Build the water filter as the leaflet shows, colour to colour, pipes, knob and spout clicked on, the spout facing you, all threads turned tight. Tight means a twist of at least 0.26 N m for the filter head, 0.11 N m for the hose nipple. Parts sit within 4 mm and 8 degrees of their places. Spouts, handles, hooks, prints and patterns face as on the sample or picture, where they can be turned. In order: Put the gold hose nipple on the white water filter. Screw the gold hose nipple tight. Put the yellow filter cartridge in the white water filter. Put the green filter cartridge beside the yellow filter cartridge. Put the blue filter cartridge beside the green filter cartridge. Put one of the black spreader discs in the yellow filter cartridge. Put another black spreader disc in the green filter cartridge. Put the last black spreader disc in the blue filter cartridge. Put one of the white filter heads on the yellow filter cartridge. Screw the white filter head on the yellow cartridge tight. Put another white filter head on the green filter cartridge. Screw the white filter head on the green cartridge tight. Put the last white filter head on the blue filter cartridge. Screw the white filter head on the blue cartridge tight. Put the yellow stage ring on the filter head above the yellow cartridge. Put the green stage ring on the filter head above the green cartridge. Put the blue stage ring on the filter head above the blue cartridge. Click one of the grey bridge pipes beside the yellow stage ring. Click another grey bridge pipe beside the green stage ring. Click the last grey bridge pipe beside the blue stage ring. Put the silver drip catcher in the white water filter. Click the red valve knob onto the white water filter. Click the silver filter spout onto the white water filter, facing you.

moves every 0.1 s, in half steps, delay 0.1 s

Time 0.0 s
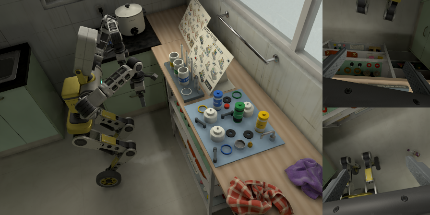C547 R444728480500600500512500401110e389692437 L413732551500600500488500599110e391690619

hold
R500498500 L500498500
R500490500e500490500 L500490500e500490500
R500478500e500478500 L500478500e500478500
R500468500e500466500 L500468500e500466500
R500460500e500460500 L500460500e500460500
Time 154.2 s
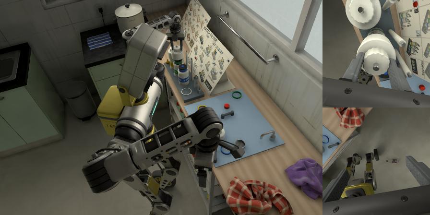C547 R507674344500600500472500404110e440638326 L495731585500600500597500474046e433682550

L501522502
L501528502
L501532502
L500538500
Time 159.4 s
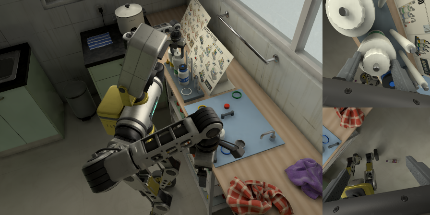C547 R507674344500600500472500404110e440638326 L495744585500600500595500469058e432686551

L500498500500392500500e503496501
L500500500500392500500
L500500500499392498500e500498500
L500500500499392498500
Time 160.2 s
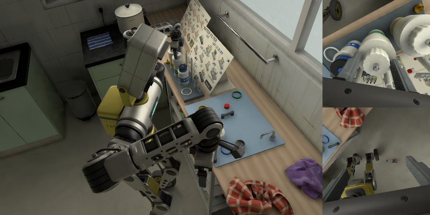C547 R507674344500600500472500404110e440638326 L495744585500600500530500596058e433683550

hold
L500500500500500500483
hold
hold
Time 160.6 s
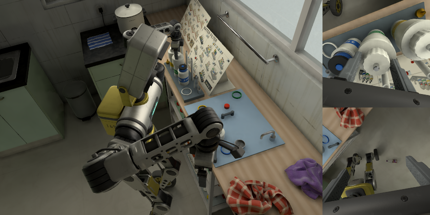C547 R507674344500600500472500404110e440638326 L495744585500600500528500596046e433683550

hold
L500500500500508500500
L500500500500546500500
L500500500500586500500e498512501
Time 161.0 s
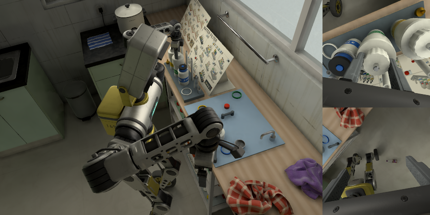C547 R507674344500600500472500404110e440638326 L495744585500600500542500591046e433683550

L500500500500604500500
L500500500500608500500
L500500500500608500500e497508499
L500500500500608500500
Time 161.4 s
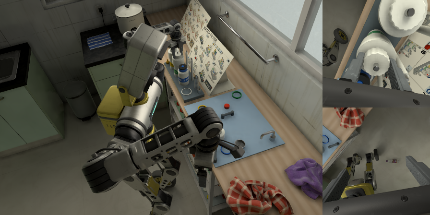C547 R507674344500600500472500404110e440638326 L495744585500600500590500544046e432684551

L500500500500608500500e497508499
L500500500502608499500
L500500500502608499500e497506499
L500500500502608499500
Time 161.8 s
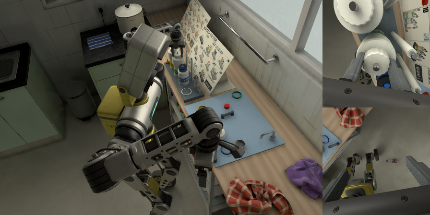C547 R507674344500600500472500404110e440638326 L495744585500600499590500456046e432686551

L500500500502608499500e497508499
L500500500502608499500
L500500500502610499500e497508499
L500500500502610499500
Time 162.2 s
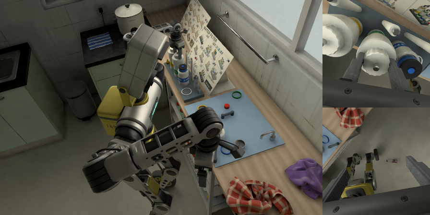C547 R507674344500600500472500404110e440638326 L495745585500600500540500408046e432687551

L500500500502608499500e497508499
L500500500502608499500
L500500500502608499500e497506499
L500500500502608499500
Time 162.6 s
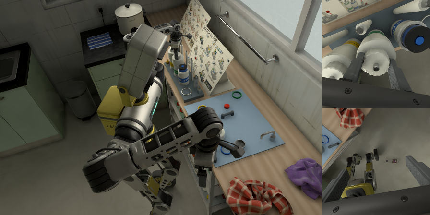C547 R507674344500600500472500404110e440638326 L495745585500600500452500412046e432688551

L500500500500608500500e497508499
L500500500500608500500
L500500500500608500500
L500500500500608500500e500504500
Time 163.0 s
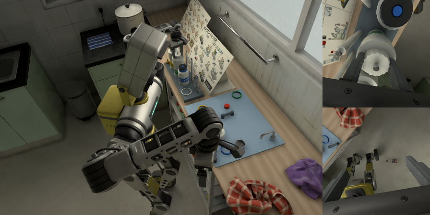C547 R507674344500600500472500404110e440638326 L495745585500600500403500474046e432688551

L500500500500608500500
L500500500500610500500e500506500
L500500500500610500500
L500500500500600500500
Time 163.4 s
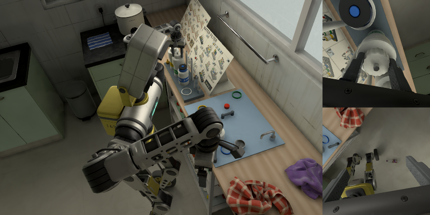C547 R507674344500600500472500404110e440639327 L495745585500600500415500553046e432690551

L500500500500562500500
L500500500500524500500
Le497508499
hold
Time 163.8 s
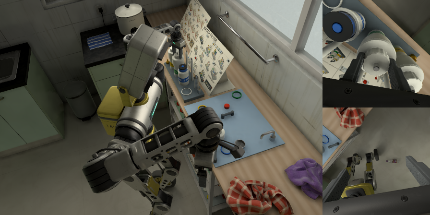C547 R507674344500600500472500404110e440638327 L495745585500600500433500574046e432690551

hold
L500500500500500500512
hold
hold
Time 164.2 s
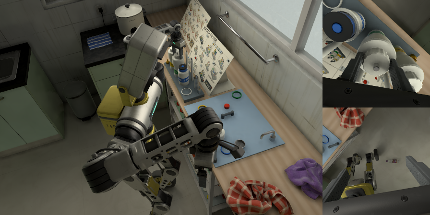C547 R507674344500600500472500404110e440638326 L495745585500600500433500575058e432690551

hold
L500500500500492500500
L500500500500454500500
L500500500499414498500e500500500
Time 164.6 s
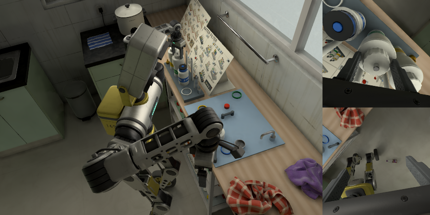C547 R507674344500600500472500404110e440638326 L495745585500600500423500564058e432690551

L500500500499396498500
L500500500500392500500e500498500
L500500500500392500500
L500500500500392500500e500498500
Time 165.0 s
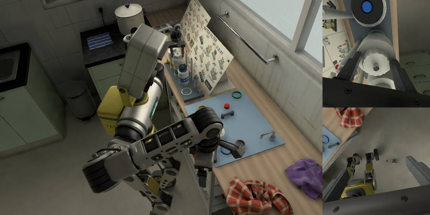C547 R507674344500600500472500404110e440638327 L496745585500600500400500491058e432689551

L500500500500392500500
L500500500500392500500e500498500
L500500500500392500500
L500500500500392500500e500498500
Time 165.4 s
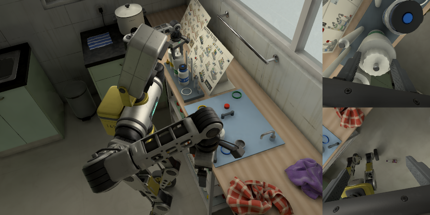C547 R507674344500600500472500404110e440638327 L495745585500600500438500421058e432688551

L500500500500392500500
L500500500499392498500e500498500
L500500500500392500500
L500500500500392500500e500498500
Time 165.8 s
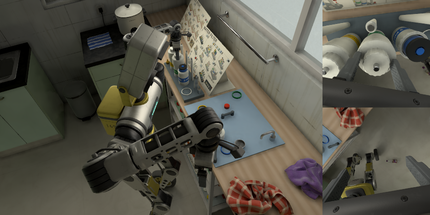C547 R507674344500600500472500404110e440638326 L495745585500600500514500401058e432687551

L500500500500392500500
L500500500499392498500e500500500
L500500500500392500500
L500500500500392500500e500498500
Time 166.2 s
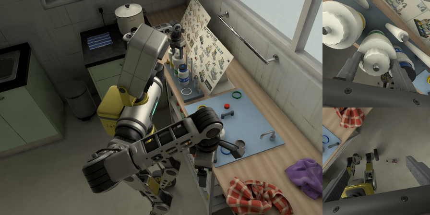C547 R507674344500600500472500404110e440638326 L495745585500600500581500442058e432686551

L500500500500392500500
L500500500500392500500e500498500
L499500498500392500500
L500500500500392500500
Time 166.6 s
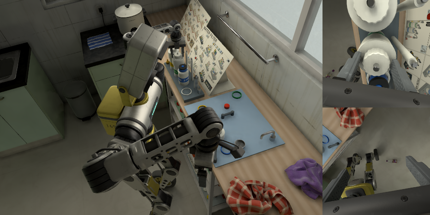C547 R507674344500600500472500404110e440638326 L496745585500600500598500519058e432686551

L498500501500392500500e503494501
L500500500499392498500
L500500500499392498500
L500500500498400501500e503494501
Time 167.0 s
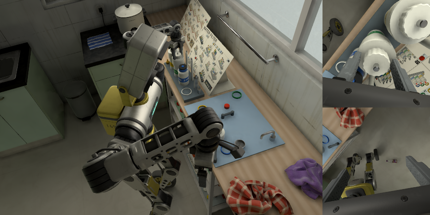C547 R507674344500600500472500404110e440638326 L495745585501600500554500584058e432683550

L500500500498436501500
L500500500500476500500
L500500500
L500500500500502500483
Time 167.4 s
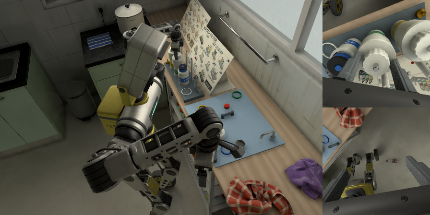C547 R507674344500600500472500404110e440638326 L495745585500600500528500596058e432683551

hold
L500500500500500500500
hold
L500500500500508500500
L500500500500546500500
